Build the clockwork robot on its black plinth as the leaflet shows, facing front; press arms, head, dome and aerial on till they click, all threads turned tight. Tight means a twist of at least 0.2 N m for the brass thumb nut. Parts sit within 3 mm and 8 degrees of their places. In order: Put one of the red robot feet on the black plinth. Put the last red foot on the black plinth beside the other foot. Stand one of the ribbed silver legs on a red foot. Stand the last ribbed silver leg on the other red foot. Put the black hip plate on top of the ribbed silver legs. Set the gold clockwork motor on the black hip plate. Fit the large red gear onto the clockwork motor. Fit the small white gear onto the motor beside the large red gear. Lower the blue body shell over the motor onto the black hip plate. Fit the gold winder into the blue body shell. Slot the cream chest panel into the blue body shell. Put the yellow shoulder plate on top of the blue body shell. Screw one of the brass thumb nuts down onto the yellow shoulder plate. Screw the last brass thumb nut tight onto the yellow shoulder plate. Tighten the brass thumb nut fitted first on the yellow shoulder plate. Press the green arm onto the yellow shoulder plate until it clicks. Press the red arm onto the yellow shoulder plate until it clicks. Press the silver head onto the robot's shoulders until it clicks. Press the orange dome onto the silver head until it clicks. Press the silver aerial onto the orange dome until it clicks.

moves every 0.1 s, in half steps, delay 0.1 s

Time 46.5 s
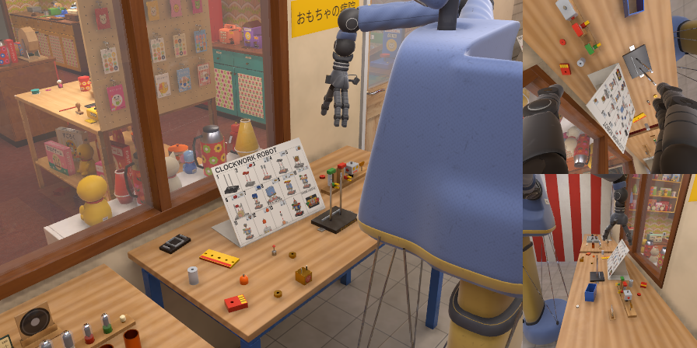C525 R562655720483598489524493403152t500408677i515590678m485590678e682558711

R511496506505498497500e500490498
R511498506505498497500e500490498
R509496506507498497500e500492498
R509498504505498497500e500492498
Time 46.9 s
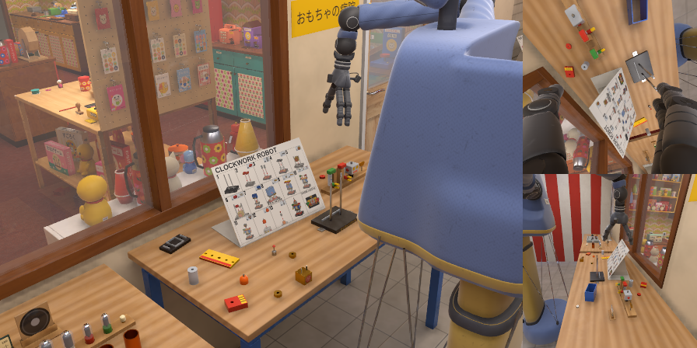C525 R565655722485599493525497403152t500408677i515590678m485590678e682556711

R507496504505498497500
R507496504505498497500
R506498501
R506500501502498498500
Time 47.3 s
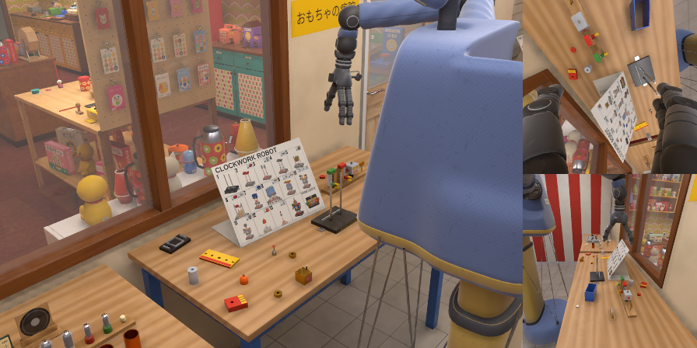C525 R566654724487599495527499404152t500408677i515590678m485590678e682555710

R506498501
R504498499502498498500
hold
R501500496
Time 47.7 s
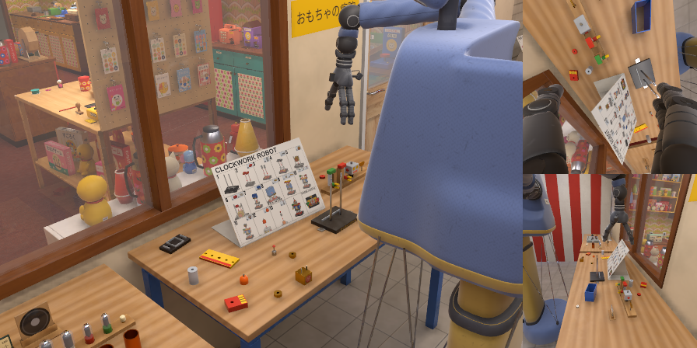C525 R567654724487599496528500404152t500408677i515590678m485590678e682555710

hold
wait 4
R499500494
hold
hold
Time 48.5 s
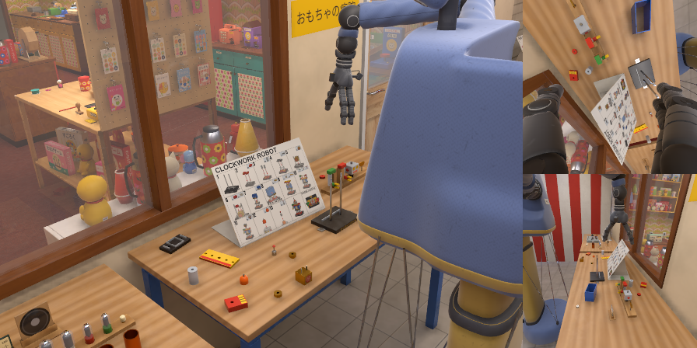C525 R567654724488599496528500404152t500408677i515590678m485590678e682555710

Rt500501500i500499500m500499500
R496508501t500509500i500491500m500491500e494494501
R488516508t500512500i500488500m500488500
R482526515t500511499i500489499m500489499
R477536520t500508499i500490499m500490499
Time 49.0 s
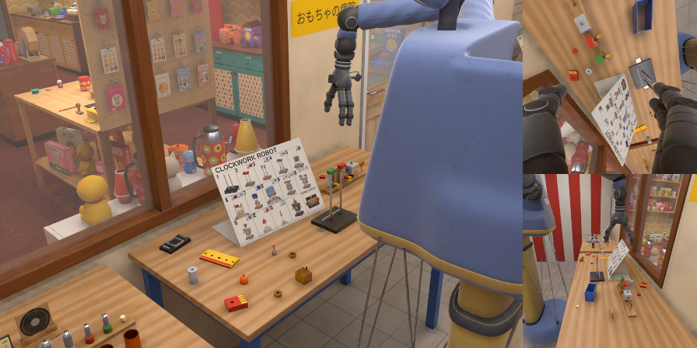C525 R565656726488599496528500404138t500419677i515579679m485579679e679554711

R472544527t500506500i500489500m500489500
R467548532t500506500i500488500m500488500
R464552533t500506500i500488500m500488500e458502513
R464554533t500507500i500488500m500488500e452508514
